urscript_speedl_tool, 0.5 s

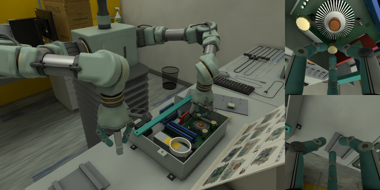R -81 403 398, 0 100 0, -71 0 -70, 32, tips 0 -24 146, 21 12 147, -21 12 147. L 248 515 690, 4 99 16, -83 13 -54, 26, tips 0 21 147, 18 -11 146, -18 -10 146. Base. Camera 587, -1 51 86, 100 2 0

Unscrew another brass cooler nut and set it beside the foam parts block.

speedl(in_tool([0.000, 0.000, 0.000, 0.00, 0.00, 0.00]), a=5) # right
rq_move(197) # right
set_thumb([0.000, 0.000, 0.000]) # right
set_index([0.000, 0.000, 0.000]) # right
set_middle([0.000, 0.000, 0.000]) # right
speedl(in_tool([0.000, 0.002, 0.013, 0.00, 0.00, 2.09]), a=5) # left
rq_move(207) # left
set_thumb([0.000, 0.000, 0.000]) # left
set_index([0.000, 0.000, 0.000]) # left
set_middle([0.000, 0.000, 0.000]) # left
set_base([0.000, 0.000, 0.000])
